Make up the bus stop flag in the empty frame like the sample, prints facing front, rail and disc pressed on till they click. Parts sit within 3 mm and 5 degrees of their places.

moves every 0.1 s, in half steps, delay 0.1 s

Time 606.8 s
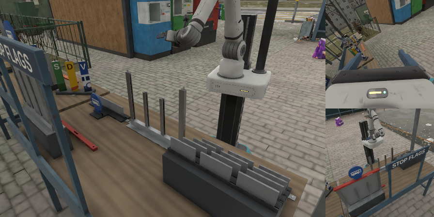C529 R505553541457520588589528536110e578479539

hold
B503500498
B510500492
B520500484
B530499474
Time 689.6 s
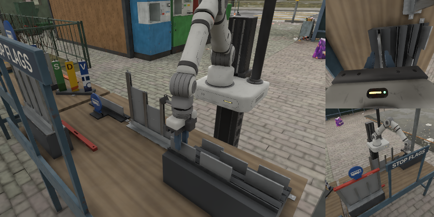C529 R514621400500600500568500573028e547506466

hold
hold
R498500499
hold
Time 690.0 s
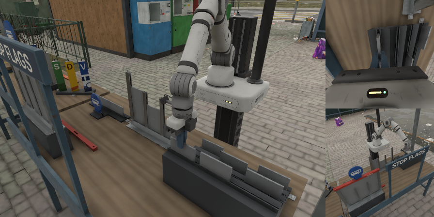C529 R515621400500600501568499573005e547506466

R498488499
R498472499
R498446499497500501500
R499420502
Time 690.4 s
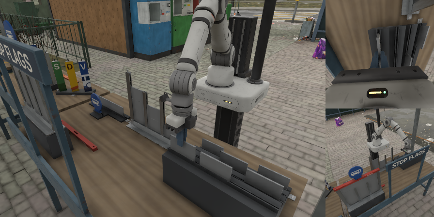C529 R515616400501600501568499573005e548503468

R496404512491500504500
R495402524482500509500
R493412537475500514500
R490426546471500517500
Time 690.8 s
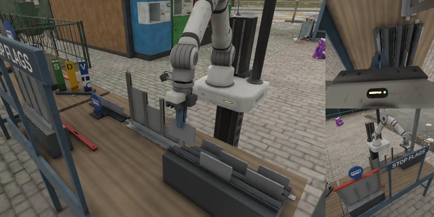C529 R513597404494599489567512573005e553491482

R486442558469500518500
R484452572470500519500
R483456588480502517500
R485458597495502511500
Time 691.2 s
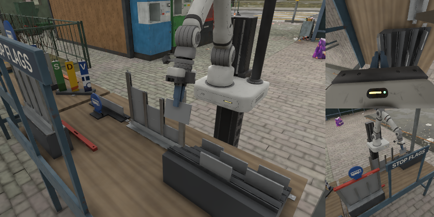C529 R510586419482593469565535568005e561479503

R487464601512500499500
R490468600524500488500
R492472592531500482500
R494472589532500480500
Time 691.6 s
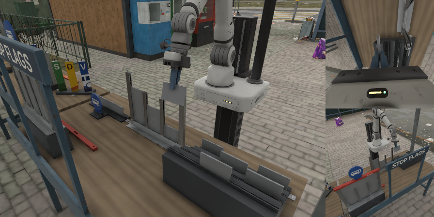C529 R508580437485597478566526571005e565476514

R494472591530500480500
R493466595528500480500
R493470586521500486500
R494476564511500492500
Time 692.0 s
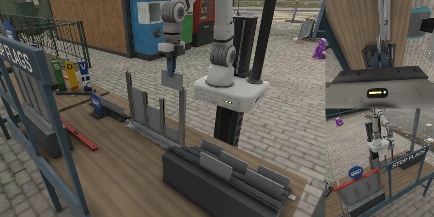C529 R507573458499600499568501574005e566475520

R497486537
R497494514503500499500
hold
hold
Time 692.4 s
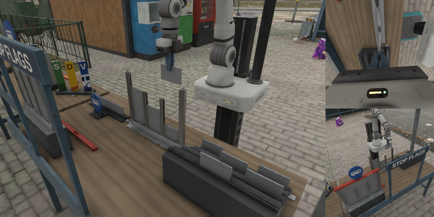C529 R506571463501600501568499574005e567474522

R502500501
R504510502
R504522502
R502528501
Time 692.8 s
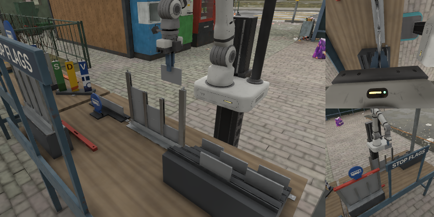C529 R507573463501600501568499574005e567474521

R500530500
R500542500
R500558500
R500574500
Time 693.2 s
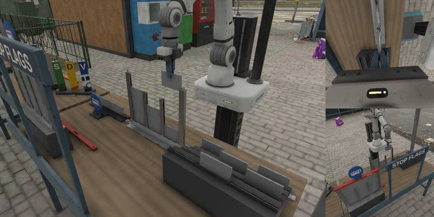C529 R507580463501600501568499574005e565475519

R500586500
R500582500
R500574500
R500580500
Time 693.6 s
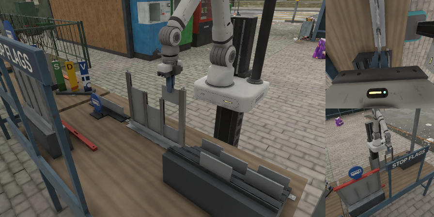C529 R507599463501600501568498574005e556478511

R500594500
R498602499
R500598500
R500580500
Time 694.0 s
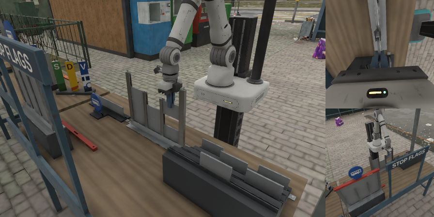C529 R507620463501600501568499574005e545485500

R500560500
R500538500
R500524500
R500512500
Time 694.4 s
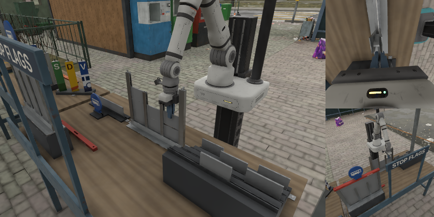C529 R507629463501600501568499574005e540489495

hold
hold
R500500500500502500523
hold
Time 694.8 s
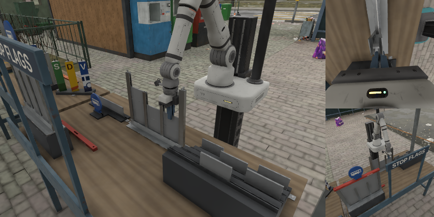C529 R507630463501600501568499574005e539489495

hold
hold
hold
hold
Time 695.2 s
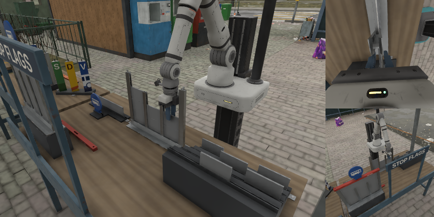C529 R507630463501600501568499573027e539489495

hold
hold
R500488500
R500466500
R500438500
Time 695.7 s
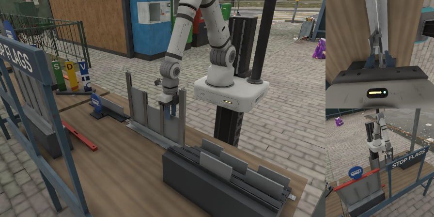C529 R507627463501600501568499573028e541488496

R502410501
R502392501499498502500
R500386500498498504500
R500390496491500509500
